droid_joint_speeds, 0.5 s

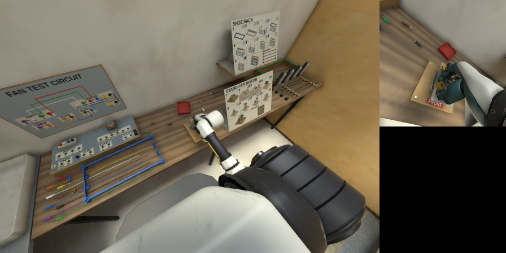R joints -5 16 110 9 -68 12, 422 -307 894, 0 0 -100, 99 -10 0, 23, tips 15 27 124, 24 66 125, 6 66 125, -10 41 63, -22 39 59. Torso joints 459. Base. Head -29 55. Camera 53 -38 1553, 50 -28 -82, -49 -87 0

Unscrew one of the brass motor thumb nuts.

[-0.01, 0.12, 0.01, 0.26, 0.04, -0.22, 0.83, 0.000, 0.003, 0.000, 0.000, -0.008, 0.000, 0.001, -0.008, 0.000, 0.000, -0.002, 0.004, 0.000, 0.000, 0.000, 0.000, 0.000, 0.000, 0.000, 0.00, 0.00]
